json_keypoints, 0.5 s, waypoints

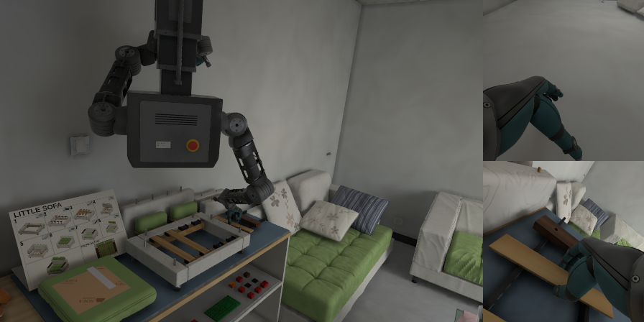R 412 -408 39, -1 0 -100, 59 -81 -1, 32, tips 15 22 124, 24 69 125, 7 70 125, -10 40 60. L 529 -138 911, 67 51 -54, -71 65 -27, 96, tips 15 12 123, 21 -106 124, 4 -106 125, -13 -107 122. Base. Camera -1219 129 864, 92 -31 -25, -30 -95 9
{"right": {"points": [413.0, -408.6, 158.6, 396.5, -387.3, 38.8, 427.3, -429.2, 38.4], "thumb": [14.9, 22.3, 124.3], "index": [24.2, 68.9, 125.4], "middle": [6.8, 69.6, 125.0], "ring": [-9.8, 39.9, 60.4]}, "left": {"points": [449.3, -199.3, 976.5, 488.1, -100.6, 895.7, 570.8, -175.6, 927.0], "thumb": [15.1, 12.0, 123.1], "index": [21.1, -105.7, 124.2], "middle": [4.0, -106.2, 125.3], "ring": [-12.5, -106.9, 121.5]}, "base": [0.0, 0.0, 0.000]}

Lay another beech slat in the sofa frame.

{"right": {"points": [408.8, -404.1, 181.5, 396.5, -388.5, 61.6, 418.8, -418.9, 61.3], "thumb": [16.9, 39.5, 120.3], "index": [22.3, 59.0, 123.5], "middle": [6.2, 61.5, 123.1], "ring": [-9.9, 41.7, 55.9]}, "left": {"points": [449.2, -199.5, 976.7, 488.1, -100.9, 895.9, 570.7, -175.9, 927.3]}}
